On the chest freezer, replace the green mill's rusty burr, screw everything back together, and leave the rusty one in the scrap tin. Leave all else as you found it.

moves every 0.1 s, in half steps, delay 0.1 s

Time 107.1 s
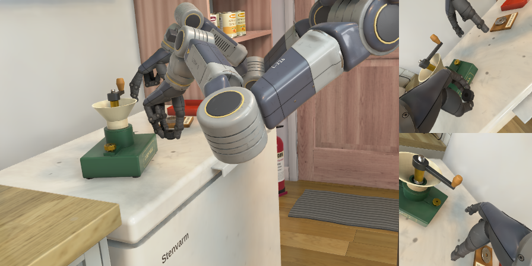C515 R469552548500600500401500515096t515488623i524605624m506606625r490540566l479539560e543548584 L482567500500600500576500435025t515475624i524435625m506436626r490457556l478458551e517540410

L511554510500518500500
L505546505
L504534501
L502518500
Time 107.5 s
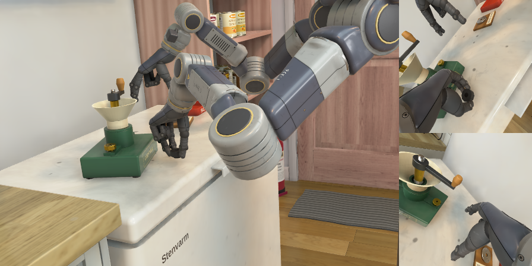C515 R469552548500600500401500515096t515488623i524605624m506606625r490540566l479539560e543548584 L484579503500600499565499424025t515475624i524435625m506436626r490457556l478458551e521546409

hold
hold
hold
R499478480500498500500t500508501i500489501m500492500 Lt500492498i499504499m500504499
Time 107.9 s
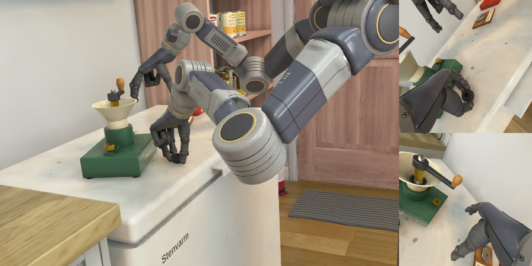C515 R469552548500600500401500515096t515488623i524605624m506606625r490540566l479539560e543548584 L484581503500600499565499424025t515475624i524435625m506436626r490457556l478458551e522548409

R498454457500496500500t500512501i500485501m500488500 L502500500t500499500i500501500m500501500
R495434437500494500500t500512501i500487500m500488500 Lt500501500i500498500m500498500
R492426426500492500500t500512500i500489500m500488500 Lt500502500i500497500m500497500
R491420422500492500500t500513500i500488500m500488500 Lt500503500i500496500m500496500
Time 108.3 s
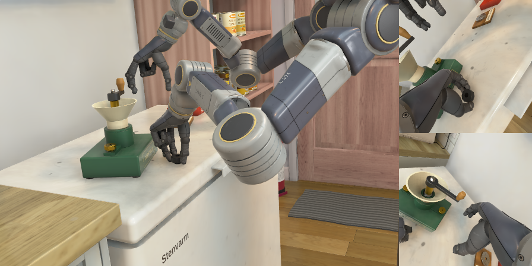C515 R468541538500600500401500511077t515500624i524590625m506594625r490540566l479539560e536542580 L484582503500600499565499424029t515477624i524433626m506434626r490457556l478458551e522548409

R489424424500492500500t500513500i500488500m500488500 L502496500t500507500i500492500m500490500r500501502l500501501e497494497
R470438429500492502500t500512500i500488500m500488500 L502478500i500491500m500490499r500503503l501503503e491486496
R450462438500492502500t500511500i500488500m500488500 L502460500r500502506l501502505e485480500
R436494460500492500500t500510500i500495500m500488500 L502454500r500501504e484478502
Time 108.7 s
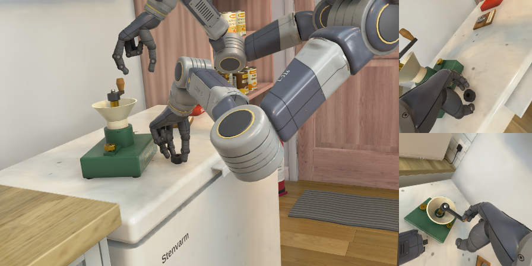C515 R463528524500600500400500506050t515514624i524577625m506581625r490540566l479539560e525528569 L484580503500600499565500424042t515483624i524426626m506426626r490459558l478460552e521546409

R436524483498492500500t500509500i500495500m500495500 L502458501r500500503l500500502e486480501
R456544497499496502500t500503500m500495500 L503474503r500500502l500500502e490488502
R480554501t500503500 Lr500500502e496496501
R495552503t501508498i499495499m500494498r500501499l500500499 Lr500500502
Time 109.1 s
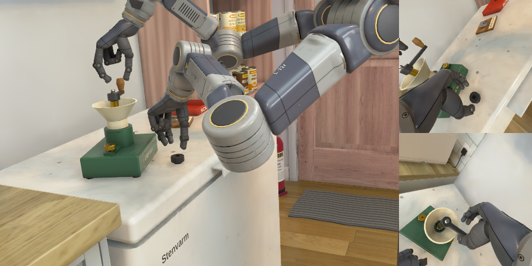C515 R450533518501600500400501501030t515524624i524568626m506569625r490540566l479539560e522525563 L484572503500600499565500424047t515484624i524423625m506423625r490460563l478461557e518542410

R500542502t500501500i500499500m500499500r500501500 Lr500500502l501500502
R502526501i500501500 Lr500500502
Lr500500502
Rt500499500 Ll500500501
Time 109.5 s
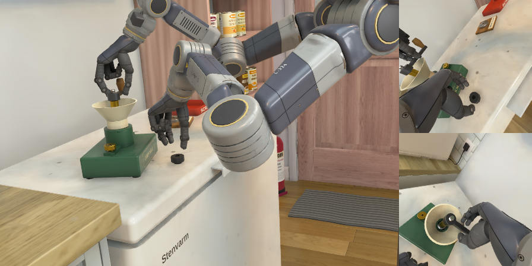C515 R450540518500600500400500501025t515527624i524567625m506567625r490540566l479539559e524531564 L484572503500600499565499424047t515484624i524423625m506423625r490460565l479461559e518542410

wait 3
R504498501
R504496501
L502498501
hold
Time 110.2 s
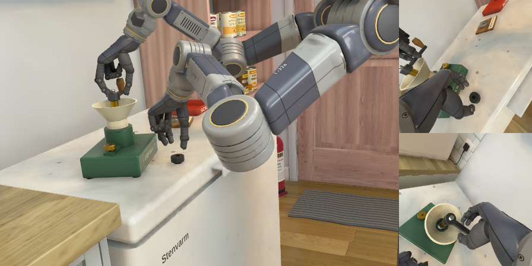C515 R450540518500600500400500501027t515526624i524568625m506568625r490541566l479539559e524531564 L484572503500600499565499424047t515484624i524423625m506423625r490460566l479461560e518542410

hold
hold
R502502500t500504500i500495500m500495500
hold
R502502500t500504500i500495500m500495500
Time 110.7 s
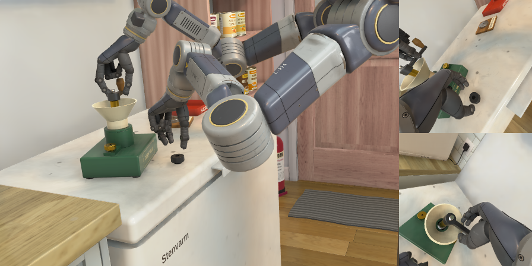C515 R450541518500600500400500501023t515528624i524566625m506565626r490541566l479539559e524531564 L484572503500600499565499424047t515484624i524423625m506423625r490460566l479461560e518542410

Rt500504500i500495500m500495500
Ri500495500m500495500
Rt500503500i500495500m500495500
Rt500504500i500494500m500494500
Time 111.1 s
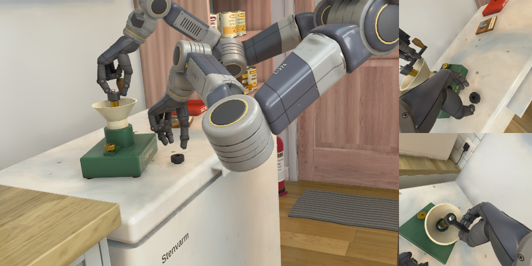C515 R450541518500600500400500501013t515532624i524560626m506559626r490541566l479539559e524531564 L484572503500600499565499424047t515484624i524423625m506423625r490460566l479461560e518542410

Rt500499500i500494500m500497500
Rt500508497i499496498m500496497r500500499 Lt500495500i500504500m500504500
Rt501519493i498493496m500493495r500500497l500500498 Li500505500
Rt502527489i497490494m499491494l501500497 Lt500495500i500505500m500505500
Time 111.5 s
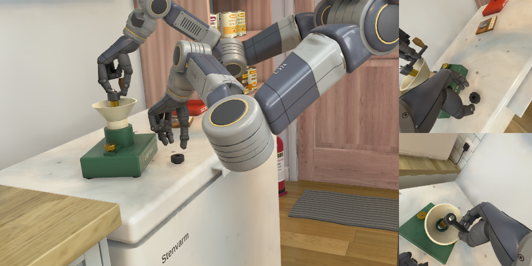C515 R450541518500600500400500501010t516532624i524557626m506556625r490541566l479539559e524531564 L484572503500600499565499424043t515482624i524425626m506425625r490460566l479461560e518542410

Rt502525490i498489495m499490495r500500497 Lt500499500i500501500m501500500
Rt503524491r500500497l501501498 Lt500493499i500504499m500503499r500500499l500500499
Rt503523491l501500498 Lt500497500i500502500m500502500r500500501l501500500
Rr500500497l500500498 Lt500493498i499504499m500504499r500500499l500500499
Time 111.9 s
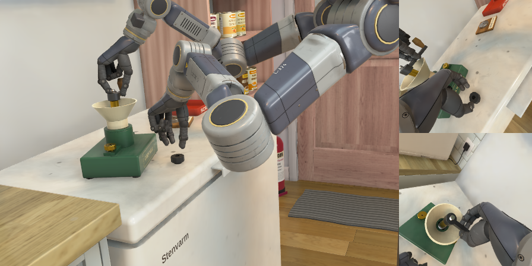C515 R450541518500600500400500501008t515534624i524557625m506556625r490540562l479540556e524531564 L484572503500600499565499424034t515477624i524429625m506428625r490460566l479461559e518542410

Lt500501501i500500501m500501501r500500501l500500501
Rr500501497l500500498 Lt500502500i500499500
Lt500503501
Rr500501498l500501498
hold
Rr500501498
hold
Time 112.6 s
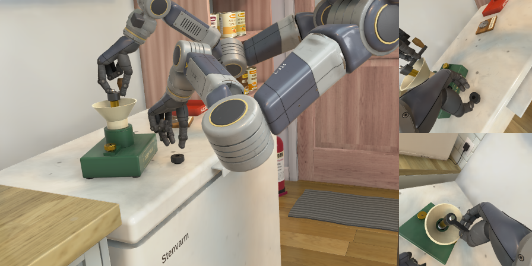C515 R450541518500600500400500501008t515534624i524557625m506556625r490541557l478541552e524531564 L484572503500600499565499424033t515477624i524429625m506429625r490460567l478461560e518542410

R504496501r500501499l500501499
R504488501
R502476500
R502458500e489468499
R503448503 L502494500
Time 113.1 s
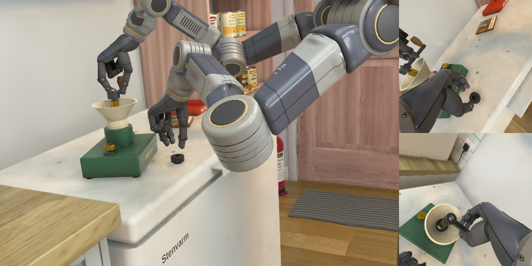C515 R450539518500600500400500501008t515534624i524557625m506556625r490542556l478542551e524530564 L484572503500600499565499424033t515477624i524429625m506429625r490460567l478461560e518542410

R502456516 L498472500500496500500
R502472532 L492446502500490500500
R500500556500502500500 L486422503500486502500e470454514
R498524575500504500500 L484406504500482500500e465440517
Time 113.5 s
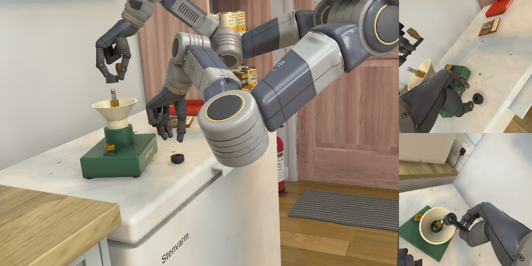C515 R449531521500600500400500501008t515534624i524557625m506557625r490542556l478542551e523525565 L483566503500600500568500427033t515477624i524429625m506429625r490460567l478461560e516539411

R497542585 L483398504500480500500
R497548587500502500500 L483396504500480500500
R498558583500504500500 L484400502500480500500
R498566575 L480406501500482500500e478434526
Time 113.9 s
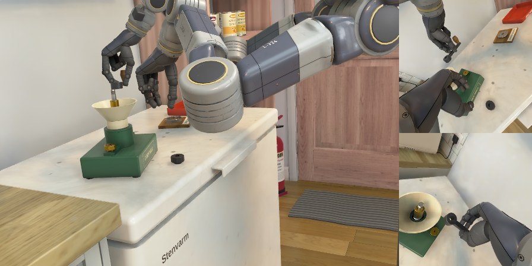C515 R448538537500600500400500503008t515534624i524557625m506557625r490542556l478542551e528532575 L479547504500600500577500436033t515477624i524429625m506429625r490460567l478461560e509526416

R499578560502502501500 L464424503500482500500e482438527
R500586549502504501500 L446446505500480502500
R500592539500504500500e536546512 L426476508500480502500
R500594531e535542508 L414502509500480500500
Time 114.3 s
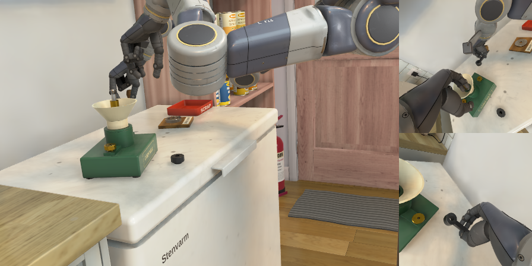C515 R448554552500600500400500505008t515534624i524557625m506557625r490542556l478542551e537543580 L472529504500600500585500448033t515477624i524429625m506429625r490460567l478461560e504513422

R500588525500502500500e531538500 L418526508500482500500
R502578518e526534496 L431540505500486502500
R504556507e517524494 L457550502500490502500
R502534501e509514494 L482554500
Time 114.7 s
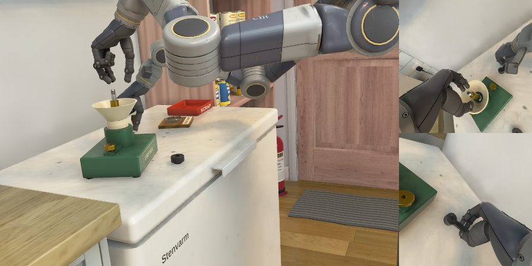C515 R447577560500600500400500507008t515534624i524557625m506557625r490542556l478542551e544551581 L452532507501600500592499461033t515477624i524429625m506429625r490460567l478461560e503512429

R502514500e501504498 L495550497
L501546498
L501542498
L502536500
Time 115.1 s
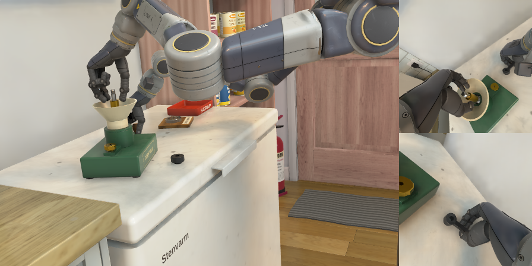C515 R447582560500600500400500507008t515534624i524557625m506557625r490542556l478542551e545554580 L449543507500600500593500463033t515477624i524429625m506429625r490460567l478461560e504518429

L504520499
L504506499
hold
hold
